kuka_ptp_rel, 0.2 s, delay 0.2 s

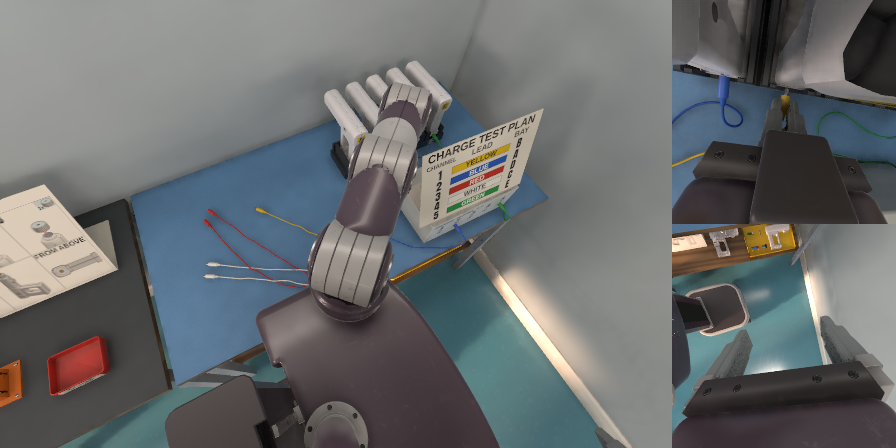R joints 14 -17 5 145 37 38 51, 304 -166 452, 32 29 -90, 95 -11 30, 94. L joints 43 82 5 71 84 -13 -38, 418 594 57, 13 42 -90, 99 -1 14, 10. Torso joints 856. Base. Head 63 63. Camera -29 58 932, 21 40 -89, 89 -45 0

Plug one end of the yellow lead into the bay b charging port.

L: PTP_REL {A1 0.20, A2 0.47, A3 -0.82, A4 0.03, A5 1.30, A6 0.10, A7 -1.51}
L: GRIP(0.1)
